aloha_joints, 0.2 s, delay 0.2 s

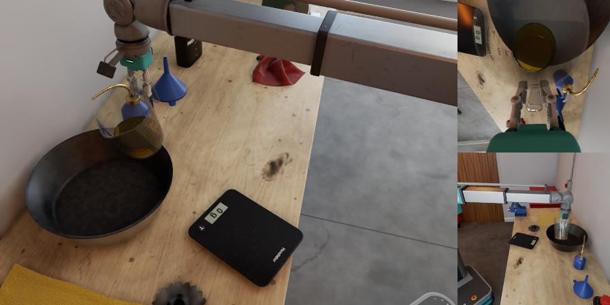R joints -38 241 241 4 -90 90, 799 603 257, -5 5 -100, 79 61 -1, 20. Torso joints 852. Camera 101 787 792, 59 -35 -72, -50 -87 1
[-0.664, 0.241, 0.241, 0.067, -1.577, 1.578, 0.29, 0.852]

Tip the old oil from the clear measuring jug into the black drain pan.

[-0.751, 0.250, 0.250, -0.223, -1.598, 1.678, 0.00, 0.854]
